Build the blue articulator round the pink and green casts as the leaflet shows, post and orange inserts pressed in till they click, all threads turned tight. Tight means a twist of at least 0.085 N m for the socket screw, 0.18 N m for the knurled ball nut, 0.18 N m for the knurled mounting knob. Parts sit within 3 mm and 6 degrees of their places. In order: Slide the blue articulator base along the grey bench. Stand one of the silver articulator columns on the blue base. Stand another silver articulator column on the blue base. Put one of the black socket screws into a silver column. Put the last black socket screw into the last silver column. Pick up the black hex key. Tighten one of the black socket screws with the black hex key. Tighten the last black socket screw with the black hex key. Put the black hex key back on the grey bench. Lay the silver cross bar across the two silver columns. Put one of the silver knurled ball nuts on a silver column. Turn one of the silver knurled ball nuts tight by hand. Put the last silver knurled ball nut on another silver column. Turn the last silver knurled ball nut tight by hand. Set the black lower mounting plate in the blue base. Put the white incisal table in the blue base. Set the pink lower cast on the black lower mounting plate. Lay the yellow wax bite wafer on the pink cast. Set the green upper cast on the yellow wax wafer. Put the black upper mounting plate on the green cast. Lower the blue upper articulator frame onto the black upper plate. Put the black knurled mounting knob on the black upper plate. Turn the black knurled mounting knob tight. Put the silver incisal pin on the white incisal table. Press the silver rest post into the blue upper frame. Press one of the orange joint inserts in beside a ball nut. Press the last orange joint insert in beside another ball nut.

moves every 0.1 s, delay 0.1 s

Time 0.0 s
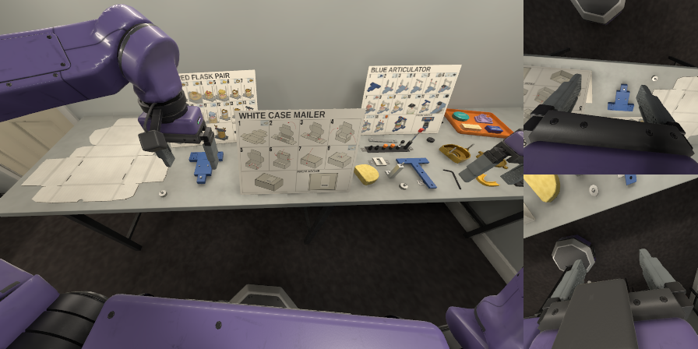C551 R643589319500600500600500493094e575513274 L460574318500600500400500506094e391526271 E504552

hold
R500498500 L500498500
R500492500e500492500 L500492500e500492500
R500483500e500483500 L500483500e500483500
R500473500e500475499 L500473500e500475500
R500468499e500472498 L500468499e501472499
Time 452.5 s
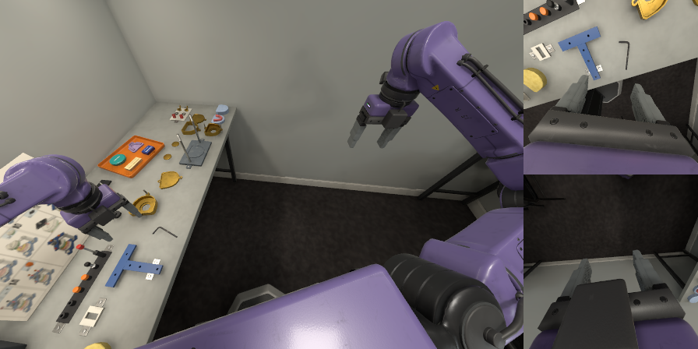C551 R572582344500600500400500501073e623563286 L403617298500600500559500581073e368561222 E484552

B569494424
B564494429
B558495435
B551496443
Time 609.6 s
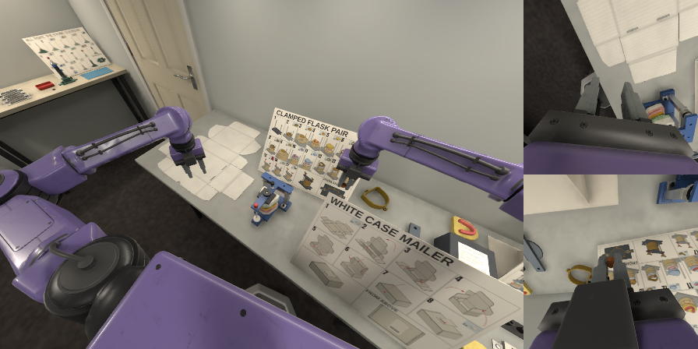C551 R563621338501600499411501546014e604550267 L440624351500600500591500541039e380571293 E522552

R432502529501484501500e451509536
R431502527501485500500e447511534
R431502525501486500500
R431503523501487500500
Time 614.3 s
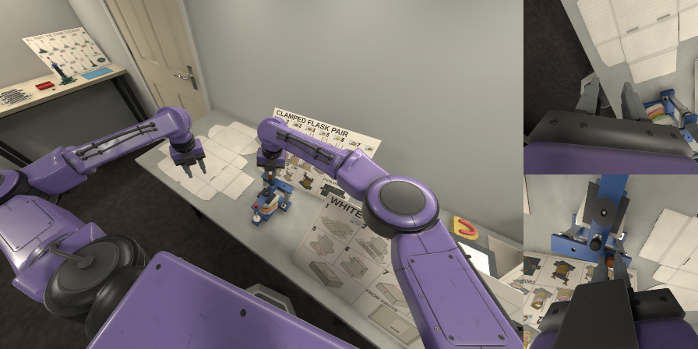C551 R508633353500600500401500512014e556565286 L440624351500600500591500541039e380571293 E522552

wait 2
R500500500
R500501500
hold
R500502499500500500511
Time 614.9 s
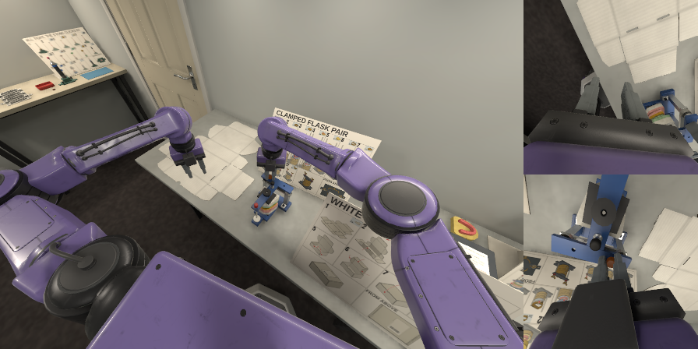C551 R508633353500600500401500512014e556565286 L440624351500600500591500541039e380571293 E522552

hold
hold
R500500500
hold
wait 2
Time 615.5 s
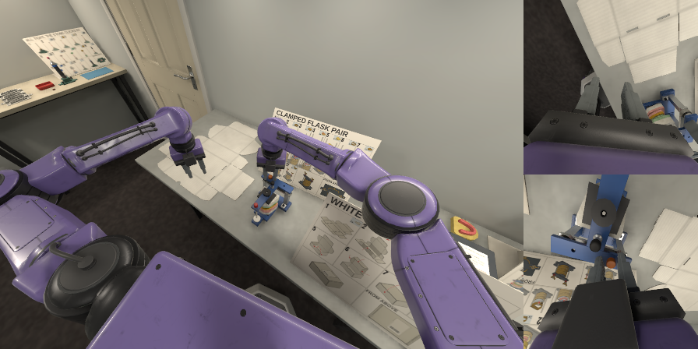C551 R507633353500600500401500512025e556565286 L440624351500600500591500541039e380571293 E522552

E498500
E487500
E464500
E433500
E401500
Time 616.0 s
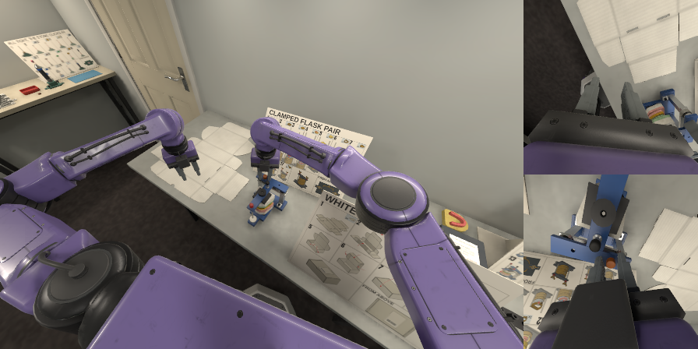C551 R494633353500600500400500501025e550565292 L428624344500600500586500551039e374571280 E516552

E372500
E349500
E334500
E327500
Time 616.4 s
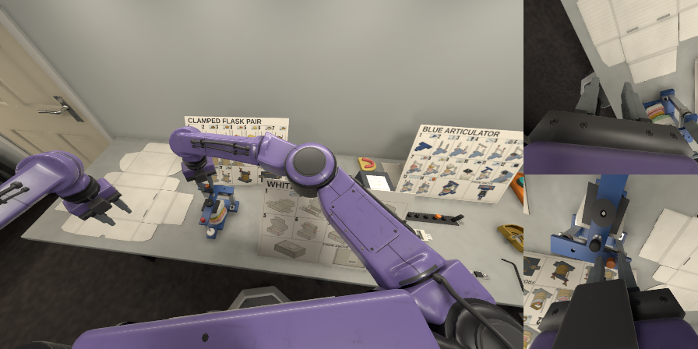C551 R440633337500600500411500455025e517565308 L385624299500600500553500585039e367571217 E489552

E329500
E340500
E359500
E385500
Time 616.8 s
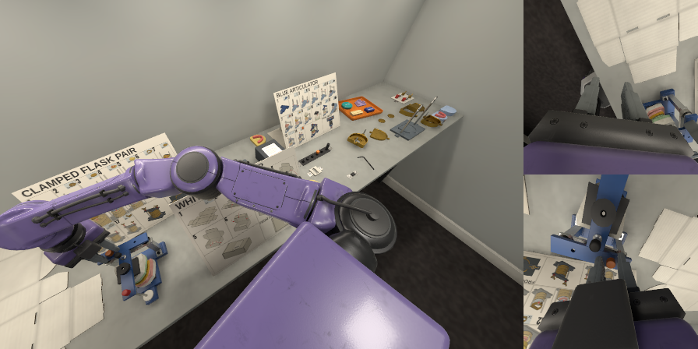C551 R384633266500600500466500406025e460565299 L371624201501600500480500598039e414571129 E445552

E417500
E451500
hold
hold
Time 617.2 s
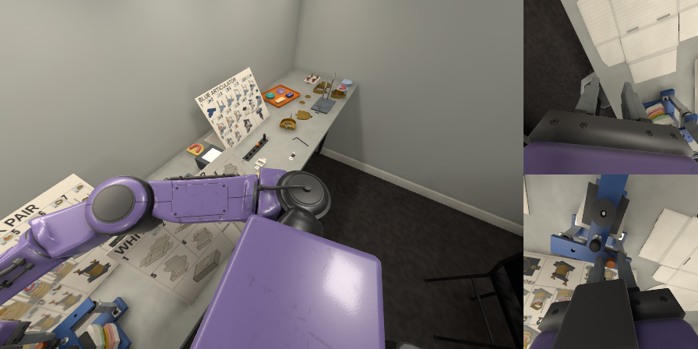C551 R379633233500600500494500400025e443565285 L385624166500600500454500589039e446571109 E429552

hold
hold
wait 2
R500492501
R500484504
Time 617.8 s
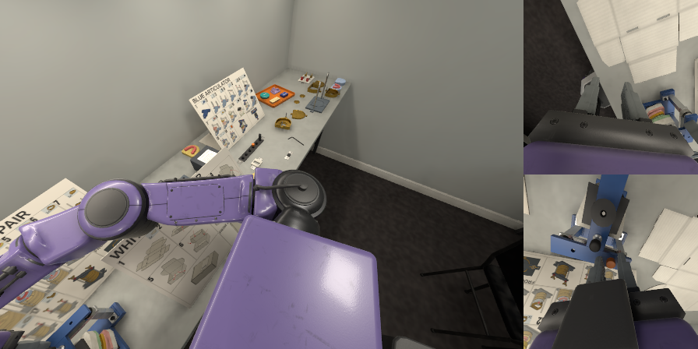C551 R379633231500600500495500400025e443565285 L385624165500600500453500588039e448571108 E429552

R499481516500502501500
R499484530500504500500
R501491548500507500500e502487545
R505495560500509500500e505487555
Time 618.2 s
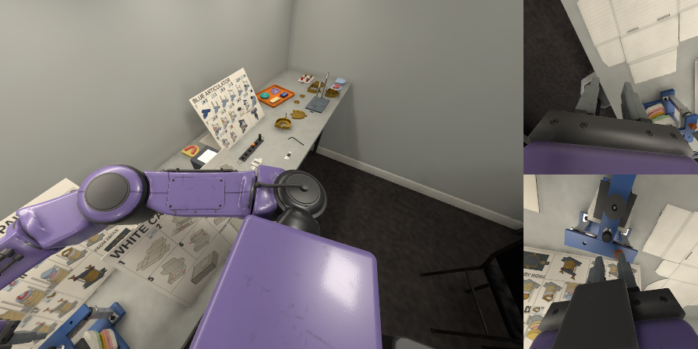C551 R379628240500600500491500400025e443560293 L385624165500600500453500588039e447571109 E429552

R510499567500511500500e510486562
R514500569500511500503e515486562
R518501568500512499500e519487559
R520502568500513499500e523490557
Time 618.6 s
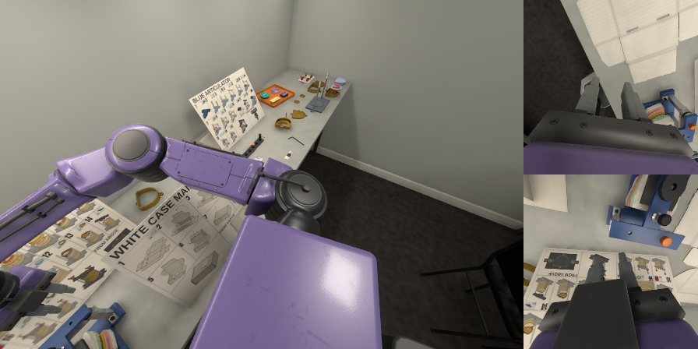C551 R382627259499600500480500402028e446557308 L386624165500600500453500588039e448571108 E429552

R522503567500514499500e526492554
R522504567500515499500e529494551
R524504567500516499500e532494548
R525504566500517499500e534495544
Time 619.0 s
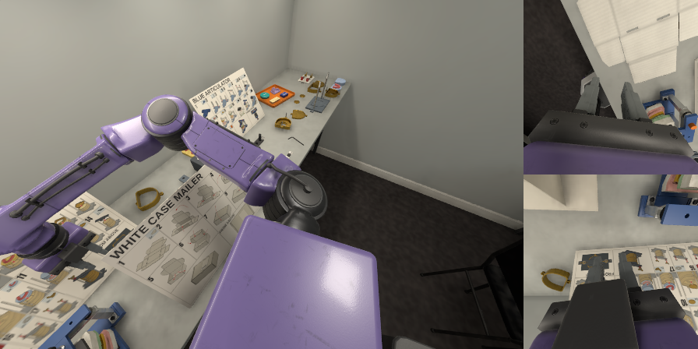C551 R390629284499600499462499407028e457553332 L385624165500600500453500588039e448571108 E429552

R527504566501517499500e537496542
R528505565501517499500e538498539
R529505564501518499500e541500537
R529506564500518499500
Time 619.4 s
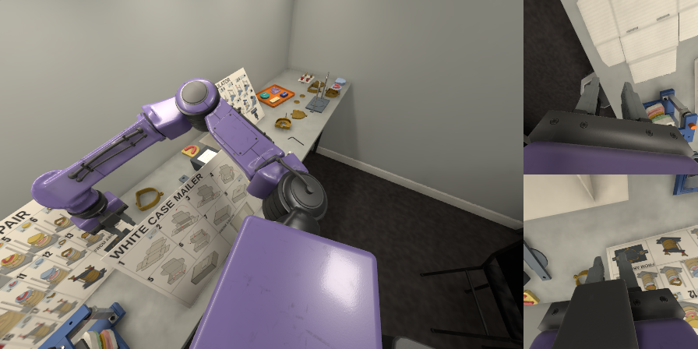C551 R398630306499600500445500417028e469552346 L385624165500600500453500588039e448571108 E429552

R530505564500519499500
R531505564500519499500
R532505563501519500500
R533506563501519500500e546510523
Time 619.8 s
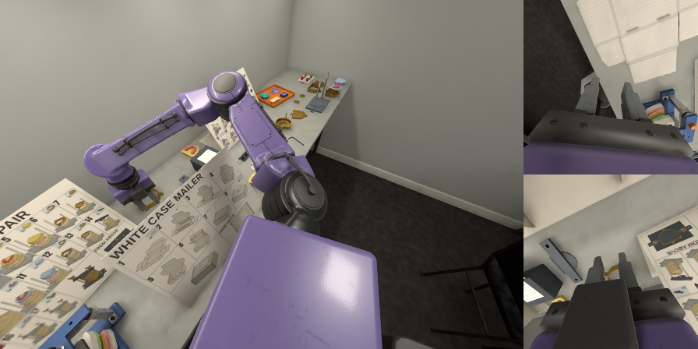C551 R408631327499600500428499431028e485553356 L385624165501600500453500588039e448571108 E429552

R533506562501519499500e546513520
R534506563500519499500
R535506562500519499500
R536506561500519499500
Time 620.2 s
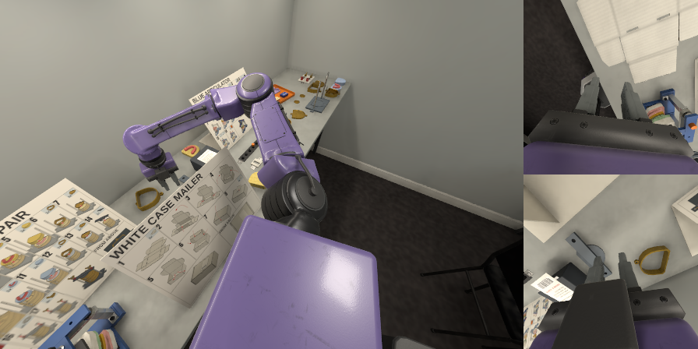C551 R420633348500600499414499448028e500558362 L385624165501600500453500588039e448571108 E429552

R536506560501519499500
R537506560501519499500
R538506559501519500500
R538506559500518500500
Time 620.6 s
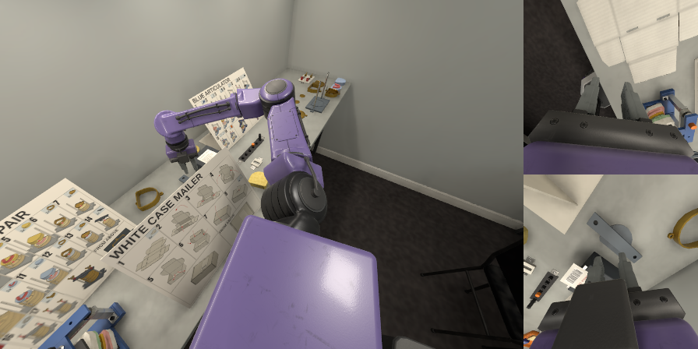C551 R432635368500600500405500469028e514563364 L385624165500600500453500588039e448571108 E429552

R539506558500517500500
R540506558500517499500
R541507557501517499500
R542507556501517499500
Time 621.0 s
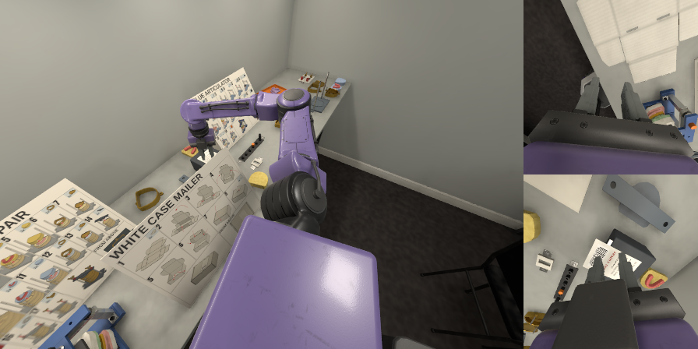C551 R445637388500600499401500488028e524568364 L385624165500600500453500588039e447571108 E429552

R543507555501516500500
R544507554500515500500
R546508553500514500500
R547508552501513499500
